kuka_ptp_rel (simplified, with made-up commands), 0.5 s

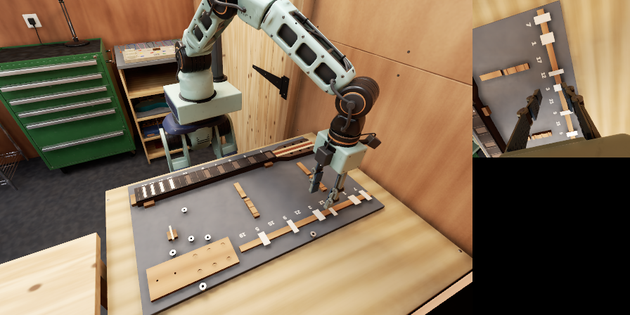R joints 0 50 23 76 -21 59 -61, 609 138 82, -1 -1 -100, 100 -5 -1, 49. Torso joints 397. Base. Camera 879 -261 561, -69 35 -64, 46 89 -1

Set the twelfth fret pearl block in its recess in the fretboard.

PTP_REL {A1 -3.65, A2 6.45, A3 -0.82, A4 -7.77, A5 -0.81, A6 1.15, A7 1.22}
